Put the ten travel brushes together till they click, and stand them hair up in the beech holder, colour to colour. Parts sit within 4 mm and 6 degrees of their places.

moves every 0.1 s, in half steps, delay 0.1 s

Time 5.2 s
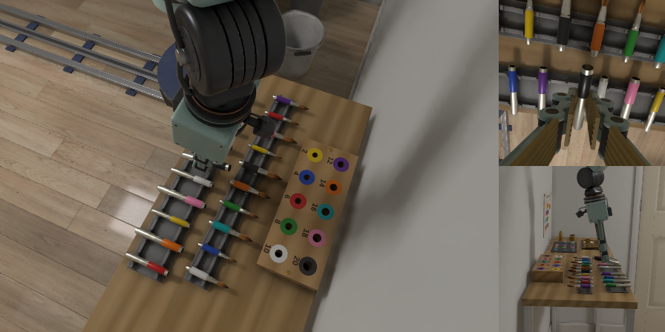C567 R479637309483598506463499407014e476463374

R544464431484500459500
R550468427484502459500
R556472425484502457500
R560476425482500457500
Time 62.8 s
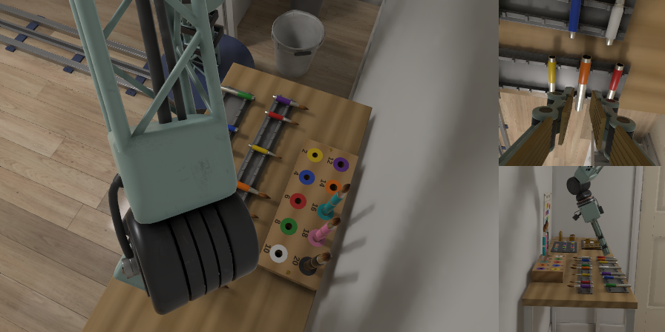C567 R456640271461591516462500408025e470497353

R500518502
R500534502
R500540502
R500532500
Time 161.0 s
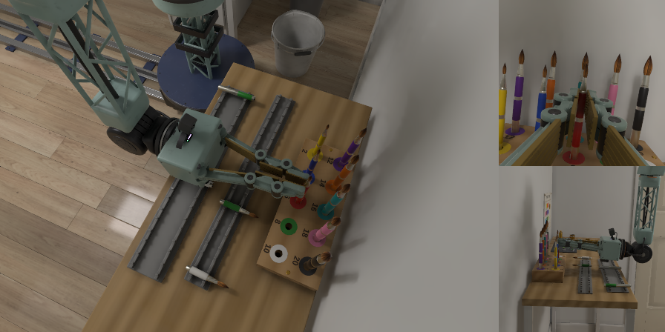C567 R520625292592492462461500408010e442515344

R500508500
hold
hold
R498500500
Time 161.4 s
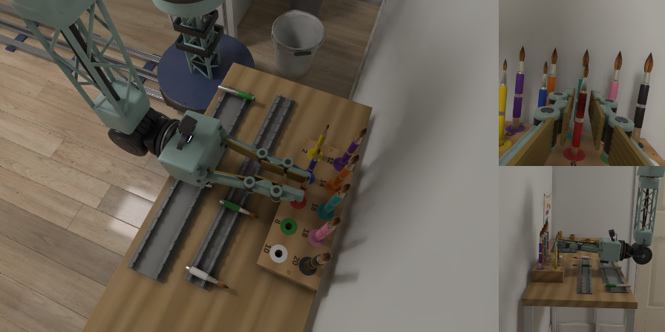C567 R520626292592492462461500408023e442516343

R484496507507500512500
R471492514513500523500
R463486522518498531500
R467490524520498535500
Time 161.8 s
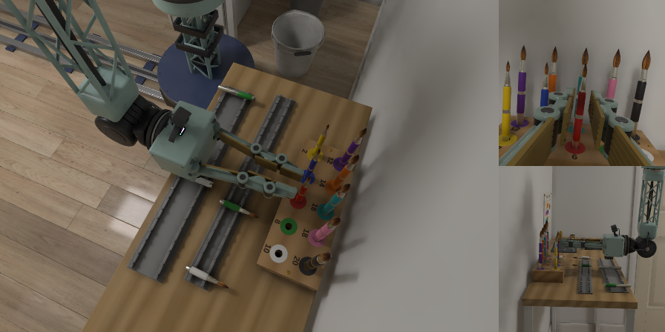C567 R516625294592502461461502408023e439509346

R468490528522496537500
R470490532524496537500
R470492532526496537500
R472492538526494537500
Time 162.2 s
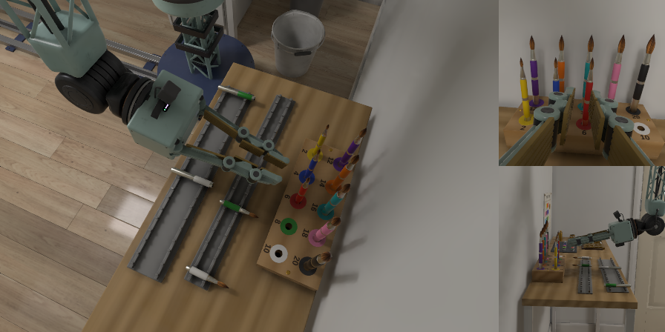C567 R509623300589530464461507408023e435486355

R474494539526492539500
R476498543526492539500
R477498547526492539500
R477500551524494537500
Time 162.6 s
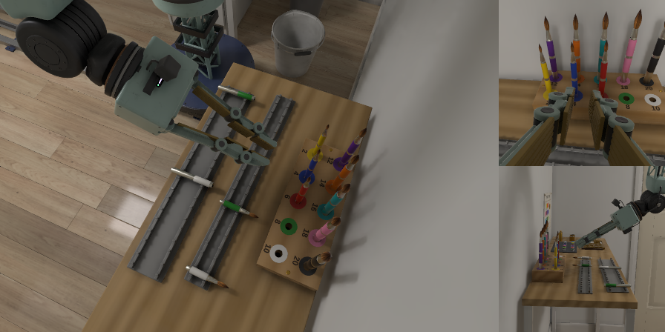C567 R504622309579555475462514408023e437466367

R479502553524492537500
R481504555524492537500
R483508557524490539500
R483508561522490539500
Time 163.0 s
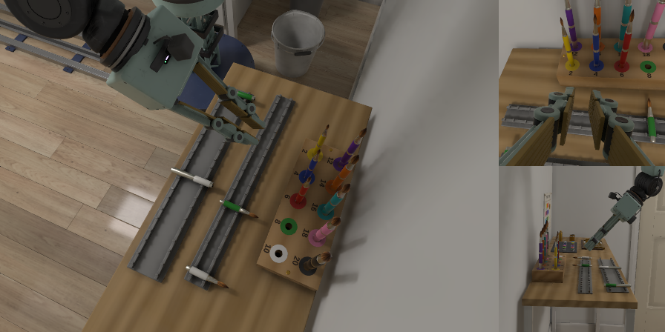C567 R499623320564576489462519410023e442453378

R485512563522490539500
R488514565520490539500
R490518565520488541500
R492518565518488541500
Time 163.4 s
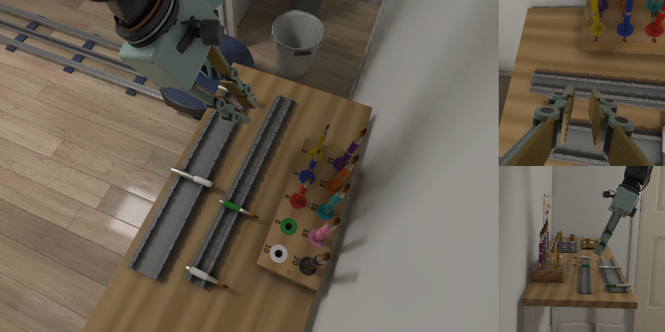C567 R496625334543590504462522410023e452445385

R491520563514490541500
R493522562510490543500
R495522560508490544500
R499524554505492546500
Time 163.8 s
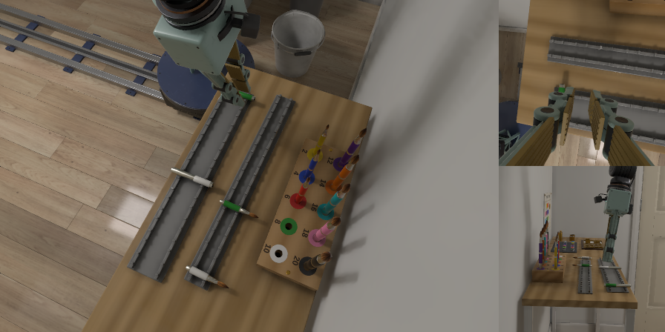C567 R494629347517598514462519409023e465443389

R499524550503492546500
R503524546500494544500
R502526540500496544500
R504526532500496544500
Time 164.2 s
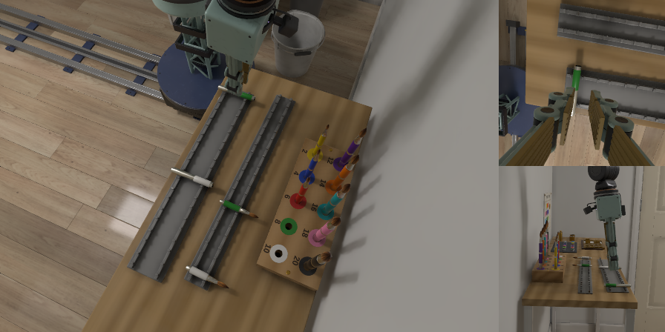C567 R494634357487598515462509408023e482445393

R505528522502496542500
R503526514502498534500
R502516506501498522500
hold
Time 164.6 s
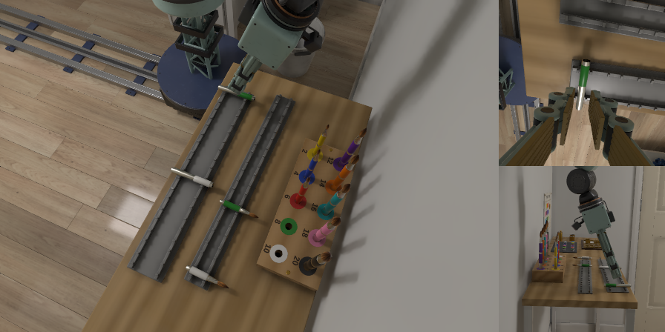C567 R494639361463591516462501408023e500454392

R500500502500500502500
hold
R500504500
R500516500
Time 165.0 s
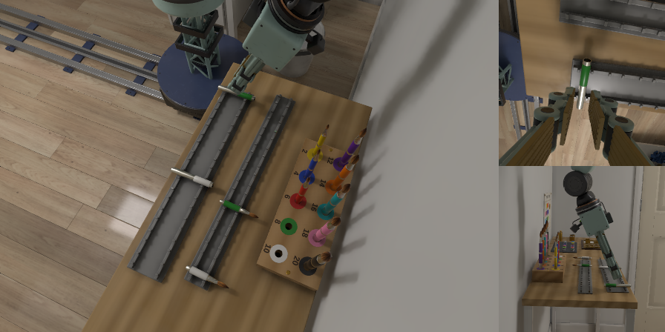C567 R494639361461591516462500408023e503456391

R500532500
R500536500
R500532500
R500522500
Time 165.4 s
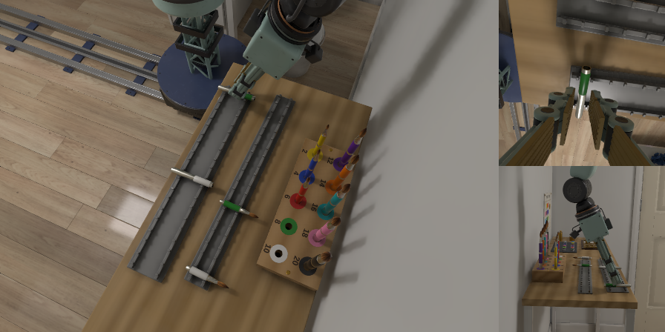C567 R494645361461590516462500408023e504460389

R500514500
hold
R500502500
hold
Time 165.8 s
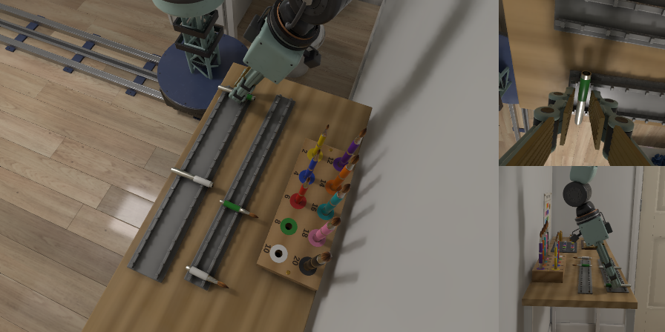C567 R494648361461591516462500408023e505462387

R500500500500500500478
hold
hold
hold
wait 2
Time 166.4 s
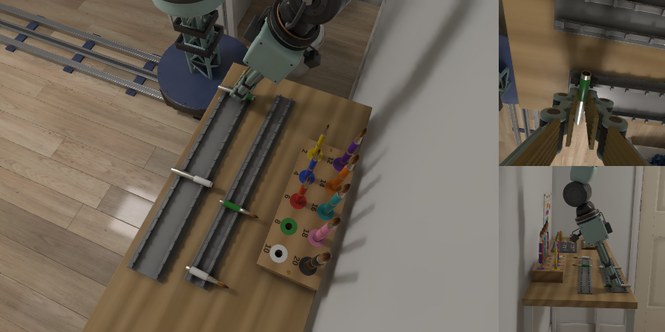C567 R494648361461591516462500408012e505462387

R500498500
R500486494500500496500
R499472486495500490500
R498460468491500476500
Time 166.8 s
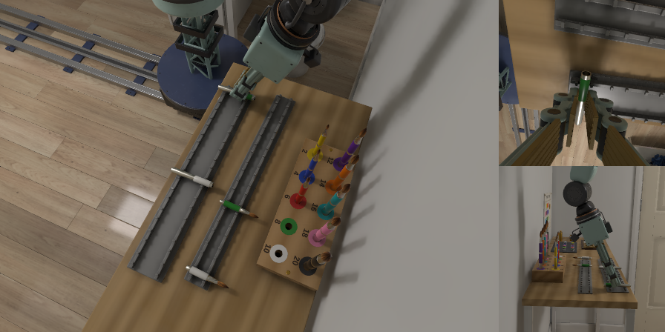C567 R494647361461591516462500407011e505461387

R499454450488500467500
R500452430486502461500
R503456418486502461500
R507462407484500463500
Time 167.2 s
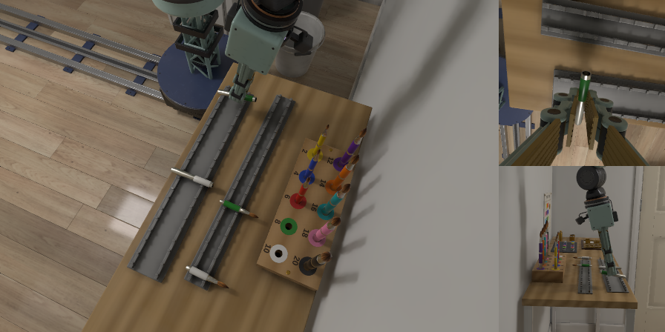C567 R494638351480598508462500408011e490449391

R509468401484500463500
R511474403484500465500
R513478409486500467500
R517480411484500469500
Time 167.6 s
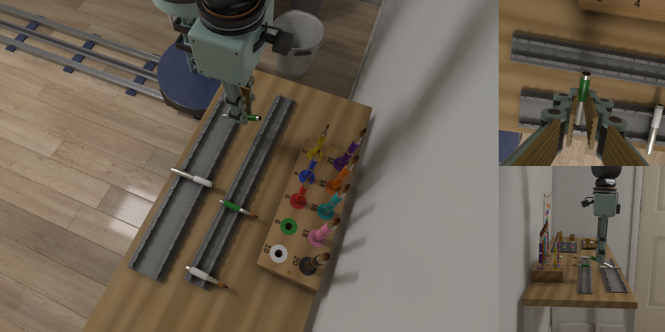C567 R496631332505600499462501408011e475445390

R519484415484502469500
R519484417486502469500
R521486415486500469500
R525488416484500467500
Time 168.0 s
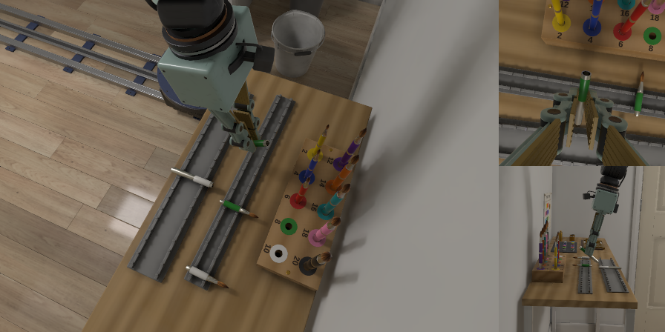C567 R500627315525596491461501408011e465447385

R527490416484500465500
R530490418482502463500
R532492418482502461500
R534494426482502459500
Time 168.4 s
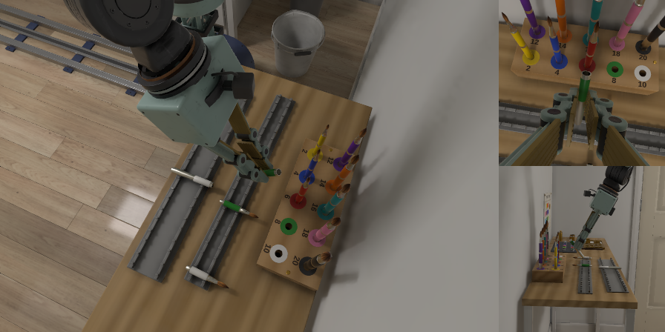C567 R505625298545588483462501407011e458453378

R532496434482500457500
R529500446480502457500
R526504457480502457500
R520510469480502457500
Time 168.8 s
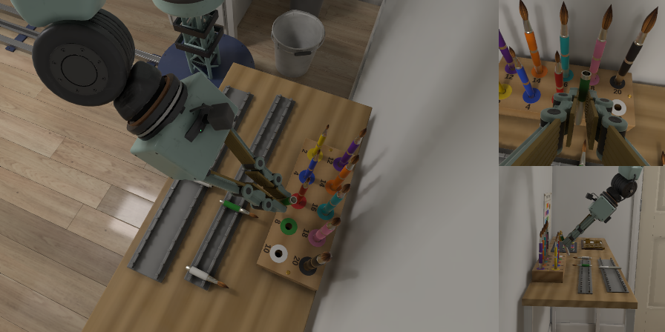C567 R512625284566571474462501407011e451464369

R513514479482502459500
R505516490486502465500
R502516494491500474500
R502512498495500486500
